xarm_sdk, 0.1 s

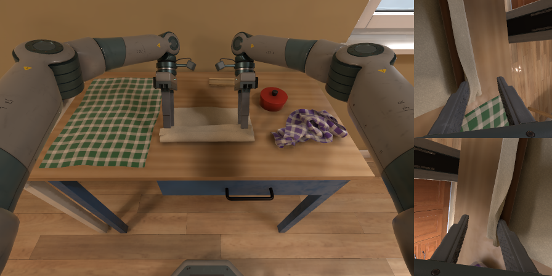R 601 -126 912, -64 -1 -76, 76 0 -64, 50. L 602 134 912, -64 0 -76, -76 0 64, 50. Base. Head 0 50. Camera 134 0 1406, 63 0 -77, 0 -100 0
right.set_servo_cartesian([601.3, -126.2, 912.1, -139.9, 0.2, 90.4])
right.set_gripper_position(333)
left.set_servo_cartesian([602.1, 134.1, 912.5, 139.9, 0.0, -90.1])
left.set_gripper_position(330)
base.move(0.0, 0.0, 0.0)
head.move(0.0, 50.4)

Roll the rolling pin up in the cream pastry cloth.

right.set_servo_cartesian([601.8, -126.1, 913.6, -139.9, 0.1, 90.3])
left.set_servo_cartesian([604.6, 134.1, 917.5, 139.9, -0.1, -90.1])
head.move(-0.1, 50.5)
